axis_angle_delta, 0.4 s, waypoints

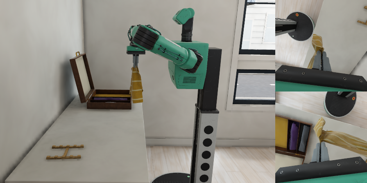R 394 -247 455, 2 0 -100, -43 90 -1, 2. L 394 132 453, 1 0 -100, 98 17 1, 3. Base. Camera 405 1667 686, -2 -97 -25, -100 1 2

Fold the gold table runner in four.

right position: -1.1 -0.1 -0.1; rotation: -0.04 0.99 -0.10 0.3; gripper: 0.4
left position: -1.1 0.0 0.1; rotation: 0.10 0.59 0.80 0.9; gripper: 0.0
base: 0.0 0.0 0.0
